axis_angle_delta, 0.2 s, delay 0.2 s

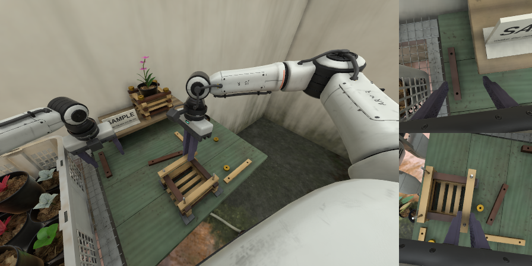R 439 -141 903, -5 20 -98, 98 22 0, 19. L 610 144 856, 20 5 -98, 22 -98 0, 89. Base. Camera 144 -38 1304, 65 -33 -68, -45 -89 0

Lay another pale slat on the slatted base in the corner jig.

right position: 0.0 0.0 -2.6; rotation: 0.07 1.00 -0.04 0.1; gripper: 3.3
left position: 0.0 0.0 0.0
base: 0.0 0.0 0.0
